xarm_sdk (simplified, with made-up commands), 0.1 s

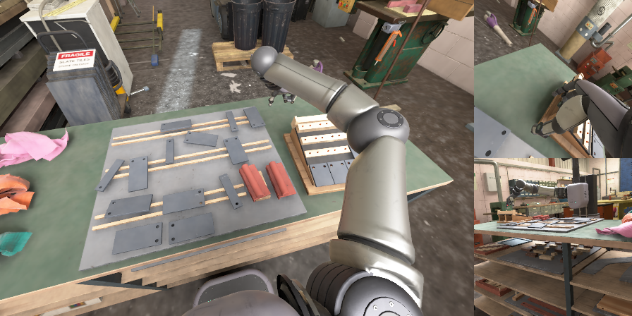R 606 -302 964, 22 -2 -98, -2 -100 1, 45, tips 13 0 104, 12 79 105, 5 37 62, -8 34 55. Base. Head -14 53. Camera 123 -20 1347, 59 -15 -80, -25 -97 0
arm.set_servo_cartesian([605.8, -302.2, 963.8, 179.2, -12.8, -1.2])
arm.set_gripper_position(478)
arm.move_thumb(12.6, -0.1, 104.4)
arm.move_index(12.4, 78.7, 105.4)
arm.move_middle(5.2, 36.9, 62.1)
arm.move_ring(-8.2, 33.8, 55.2)
base.move(0.0, 0.0, 0.0)
head.move(-14.2, 52.7)

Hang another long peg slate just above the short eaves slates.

arm.set_servo_cartesian([657.2, -264.0, 940.7, 179.4, -14.3, 0.2])
arm.set_gripper_position(480)
arm.move_index(12.5, 78.9, 105.4)
arm.move_middle(5.2, 36.9, 62.2)
arm.move_ring(-8.2, 33.4, 55.6)
base.move(0.0, 0.1, 0.0)
